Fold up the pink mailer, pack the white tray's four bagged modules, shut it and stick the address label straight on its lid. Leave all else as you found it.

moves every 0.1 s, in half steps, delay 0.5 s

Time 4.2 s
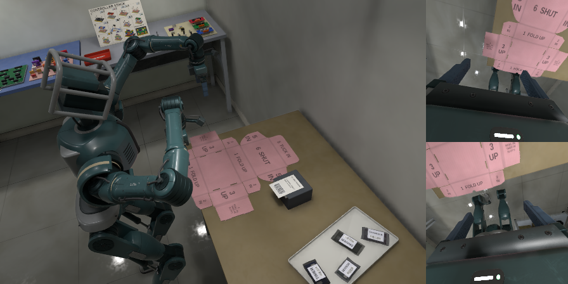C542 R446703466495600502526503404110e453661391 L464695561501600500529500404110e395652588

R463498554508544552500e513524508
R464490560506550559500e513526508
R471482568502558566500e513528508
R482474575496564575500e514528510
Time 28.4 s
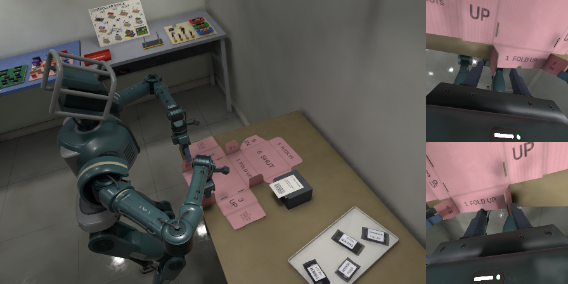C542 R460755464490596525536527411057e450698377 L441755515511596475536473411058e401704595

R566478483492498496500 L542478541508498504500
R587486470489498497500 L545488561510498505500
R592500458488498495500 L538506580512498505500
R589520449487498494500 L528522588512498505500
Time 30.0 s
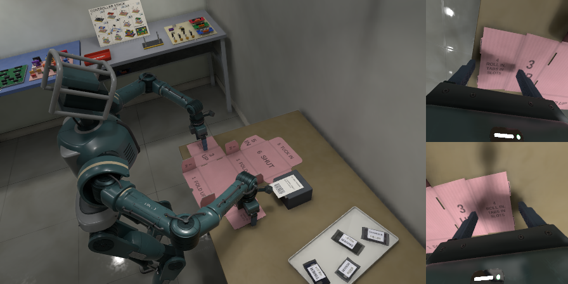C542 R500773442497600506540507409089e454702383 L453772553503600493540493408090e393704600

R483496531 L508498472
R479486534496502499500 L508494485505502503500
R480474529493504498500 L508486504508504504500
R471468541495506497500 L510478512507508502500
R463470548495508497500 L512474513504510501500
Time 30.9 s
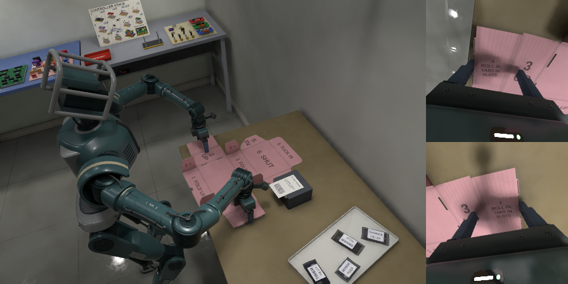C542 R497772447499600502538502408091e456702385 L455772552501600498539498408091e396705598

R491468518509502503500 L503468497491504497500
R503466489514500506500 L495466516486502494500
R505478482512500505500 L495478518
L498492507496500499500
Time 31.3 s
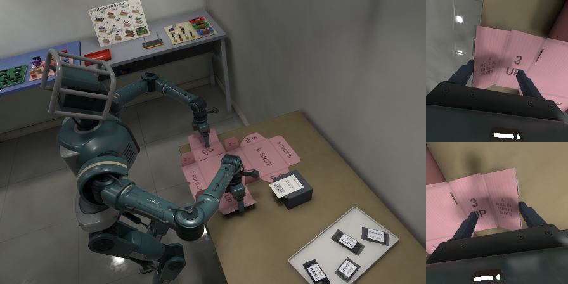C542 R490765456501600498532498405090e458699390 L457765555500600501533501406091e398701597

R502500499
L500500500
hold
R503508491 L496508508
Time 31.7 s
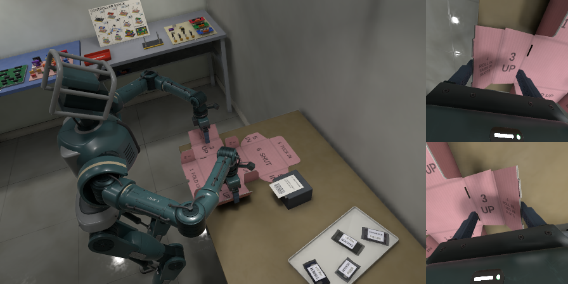C542 R487758460498600505531506405090e458697388 L458758555503600495530494405090e395699600

R509524476 L493522523
R511522463 L489522537e475496514
R512504458 L488502542e473492515
R510490465 L490488535e478494511
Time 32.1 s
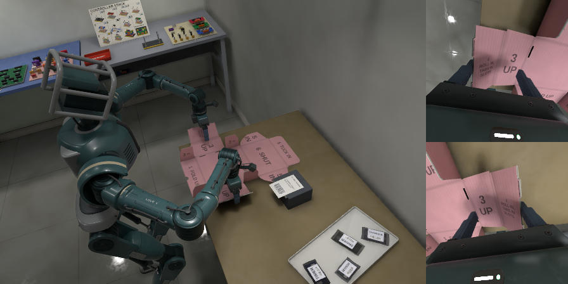C542 R487757460498600506531507405090e458697388 L458758556503600494530493405090e395699600

Le491494505
hold
R500500500
hold
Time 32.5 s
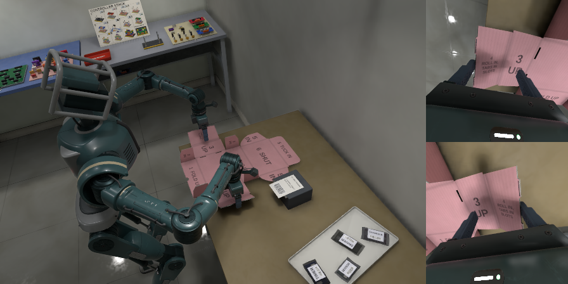C542 R489761455498600506531507405090e456698385 L456761560502600494530493405090e392700601

hold
R492496501499484498500 L503494478499514498500
R482492504499468496500 L508488453499530496500
R476490503498462494500 L511484442498538494500
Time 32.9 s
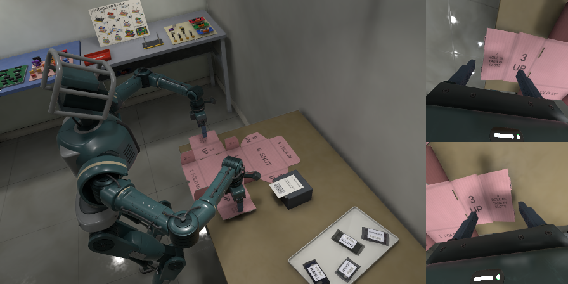C542 R490760451498600506531507405089e454697382 L455759564502600494530493405090e389698603

R474492504496462495500 L509484443498538494500
R475492506497462497500 L510484444498538494500
R475492508497462497500 L509486443498538494500
R475490508499464496500 L509486443498538494500
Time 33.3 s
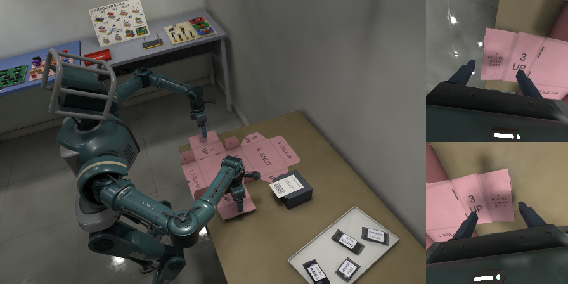C542 R489759451498600506538506408089e454697382 L456759561503600493523493403090e391698602

R473490509499462496500 L510484444498538494500
R471490509497462497500 L510484444498536494500
R472490511497462497500e503488503 L511488444498536494500e534490475
R470490512499462496500 L516492445498538494500
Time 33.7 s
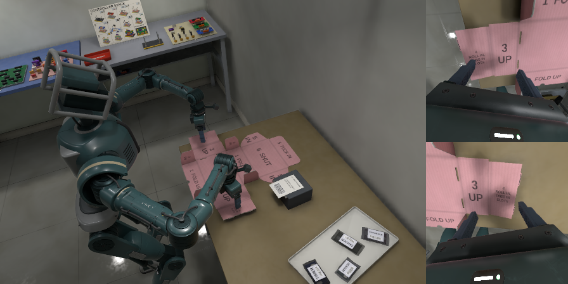C542 R483757452500600504563503422089e454696381 L458755549505599491494492401090e398698598

R470490512499462496500 L518496446498538494500
R470490512497464497500 L523500447498538494500
R468490512497464497500 L527508447498536492500
R467492515499462496500 L532514450498536492500
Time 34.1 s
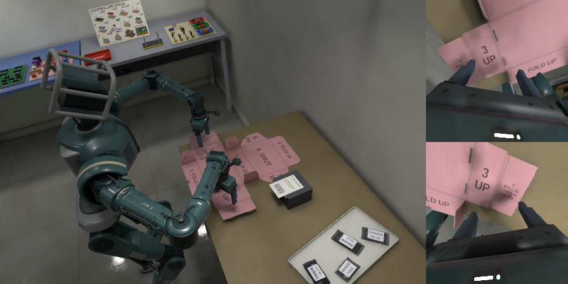C542 R478755453502600503580500440089e454696381 L460752538506599489470492405090e403698595

R466494517499462496500 L532520454498538494500
R464494520496462495500 L529528459498538494500
R463496522496462495500 L528536462498536494500
R463498529499462496500 L523542467500536494500
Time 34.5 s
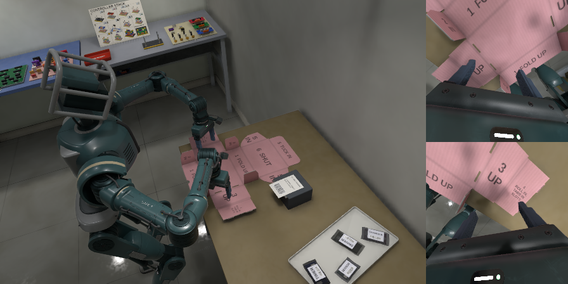C542 R471753456504600502595496469089e454694382 L465751524507599486441493420090e412698586

R466502532499462496500e516496531 L516548472499538492500
R465504534497462497500e519494534 L510550478498536492500
R469504535497466497500 L507548481498532494500e507516483
R482502523499478498500 L503530489499520496500e505508490
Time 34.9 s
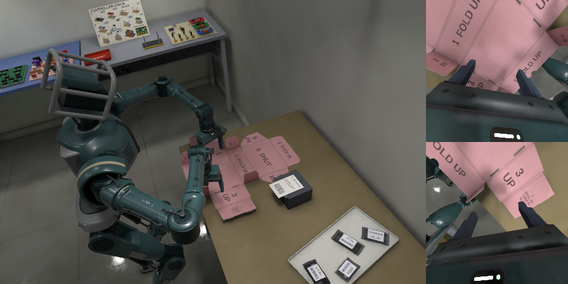C542 R463751460507600502600493497089e456694385 L472757515507598483421495439090e418702578

R494500508
L501500502500500500500
hold
L500500500
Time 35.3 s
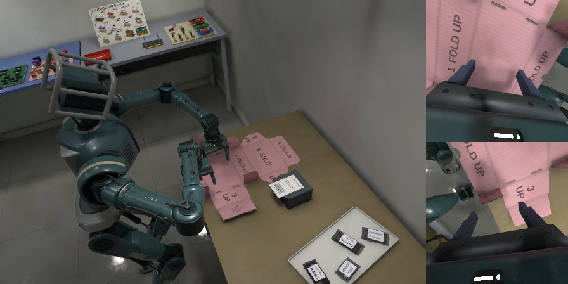C542 R456752467510600502596490526089e460693392 L475767509507598481407500463090e421706573

R500506500 L500502500
R499536504 L504516501
R496566508 L509530501
R498574507 L507536502
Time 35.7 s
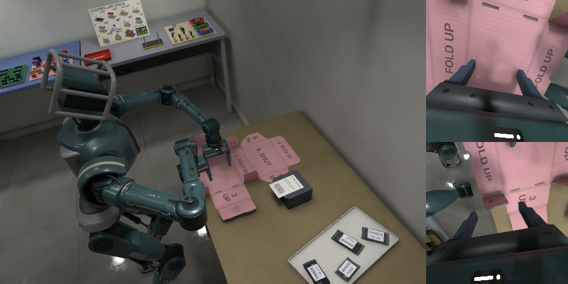C542 R454752469510599503594489532089e461693393 L475769508507598480405501469090e421707572

R503562503 L502532499
R514532504 L497522499
R523504507
R526480509 L496522499
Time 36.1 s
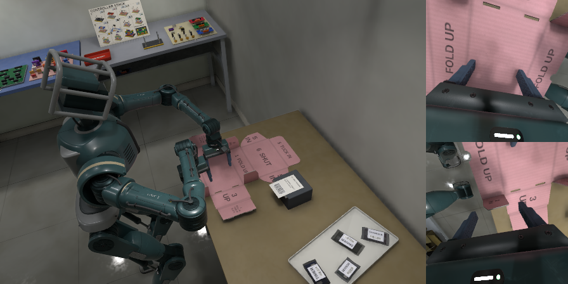C542 R454755469510599503594489531089e461695394 L476771508507598480405500469090e421708572

R523466507
R530460509
R538462513
R545468515e506474513
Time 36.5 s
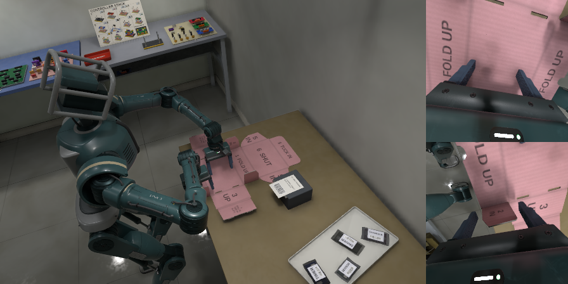C542 R456767471510599503594490532089e461701396 L477774508508598481405501468090e421710571

R549472516e506478513
R549480516 L494522500
R551486515
R554494517
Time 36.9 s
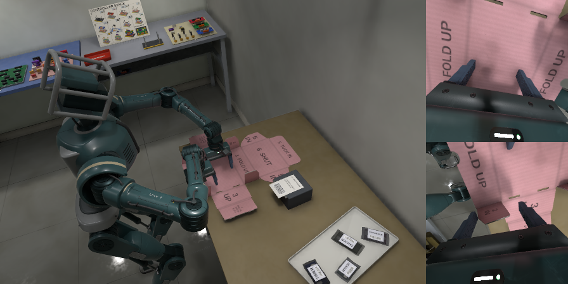C542 R460760472509600503594490532090e462697397 L477774508508598481405502468090e421710571

R556502518
R554516518497500511500
R549526516493500519500
R535526512494500514500
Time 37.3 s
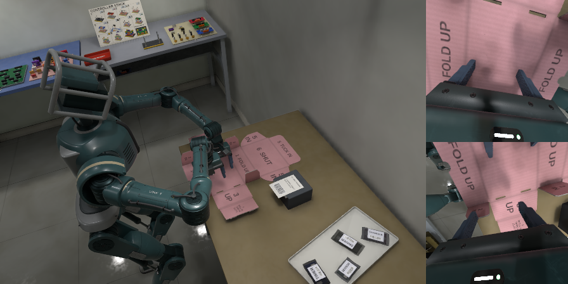C542 R471755476510599503594490532089e463694400 L477774508508598481405502468090e421709571

R519520507 L494516500
R509510501 L494478500
R504504499 L492434501499502503460
L489400497498502501460
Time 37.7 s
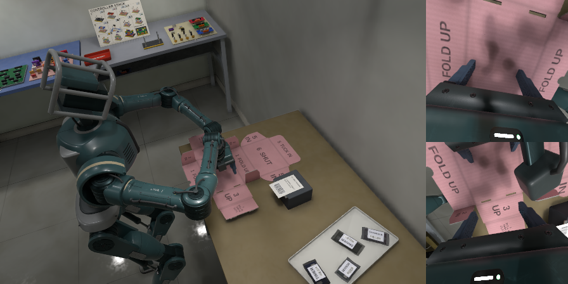C542 R482756479504600501595496532089e465696407 L477774508508598481405502468090e421709571

L474400491501500502460
L446430483501500502468e495460518
L423462476
L423490476500500500500
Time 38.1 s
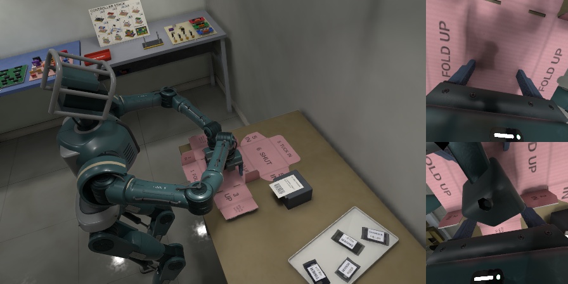C542 R486760481500600499595501532089e465697409 L476773508507598481405501468090e421709571

L440506481
L465510490
hold
hold
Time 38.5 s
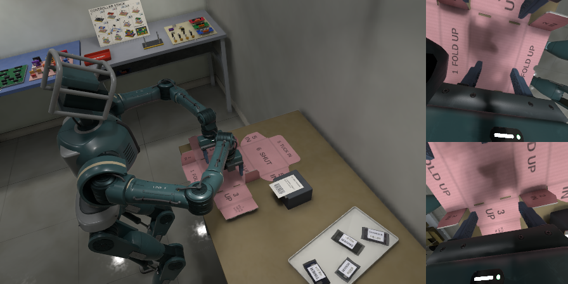C542 R486760480500600500595500532089e465697409 L468753506507598480405500469053e420699576

hold
R477474488501500497500 L528516508500500500540
R454450473 L557534515500500500540
R428458466503500495500e487474447 L571548519500498500540
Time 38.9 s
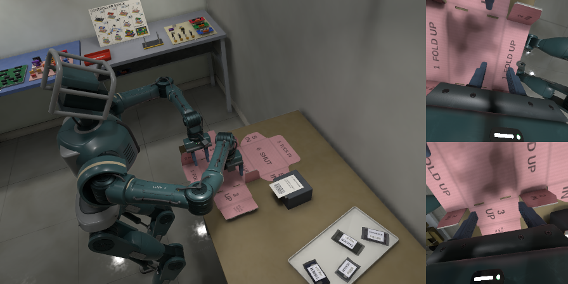C542 R486760481500600500595500532089e465697409 L457753502507598480405501468044e418700578

R411482465502498493500e486482448 L571558519500498500534
R401494465 L553568515499498498500e509530476
R406504467501498496500 L532574509e503528482
R432534478503498495500 L516562503499498498500
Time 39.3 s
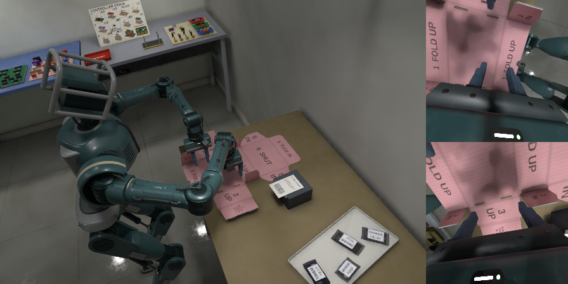C542 R484758480501600500595499532089e465696407 L460754503507598480405500469046e419700578

R462570485501500496500 L503548501
R486574494501500497500 L502524499
R498564501501498497500
R504538501
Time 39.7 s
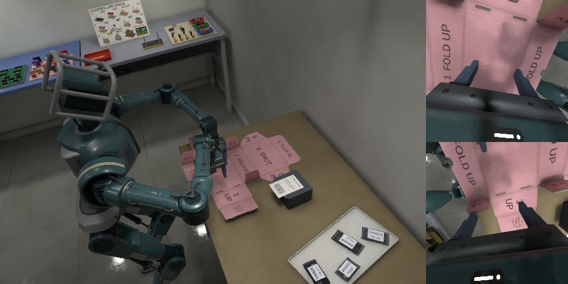C542 R466752472505600501594495533089e462692397 L473767507506598480405499467082e421707573

R504514501
hold
hold
hold
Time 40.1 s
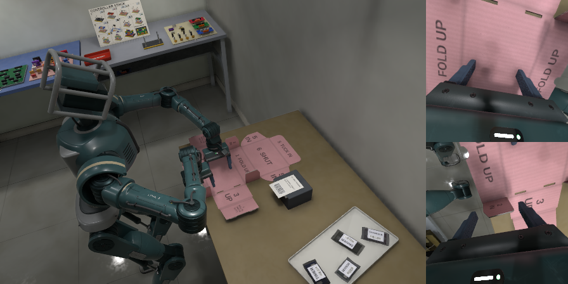C542 R456763469509600503594490533089e460698393 L476774507508598480406501466089e421710571

hold
R503500501
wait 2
R516500505
R526496509
R524488509
R517480507
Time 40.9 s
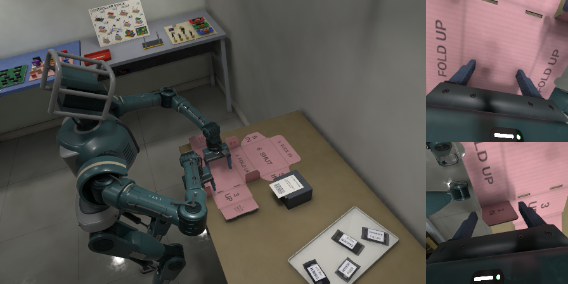C542 R456768469510599503594490534089e460700394 L476774507508598480406501466089e421710571

R519474507
R525472507
R530472509
R533472511
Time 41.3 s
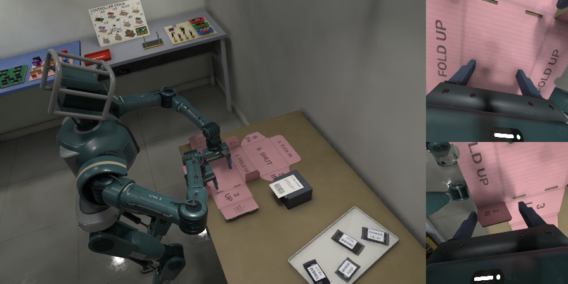C542 R459767470509600503594490534090e460700394 L476774507508598480406501466089e421710571

R524484509
hold
R509502503
hold
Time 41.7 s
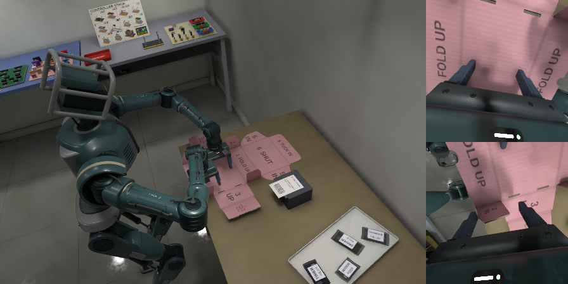C542 R463760471509600503594491534090e461697395 L476774507509598480406502466089e421710571

R504504499 L494520500
R484510488501496497500 L505502496494498500500
R466516477501494497500 L517484488487494498500
R467526481501494497500 L527480460477496495500
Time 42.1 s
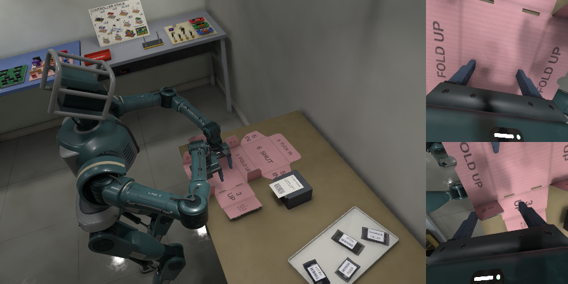C542 R465758472508600502594491534090e462695396 L476774507509598480406502466089e421710571

R480538490 L529488438474498491500
R495546497 L519510448481500493500
R504544501 L512524471488500495500
R514526506 L505528488
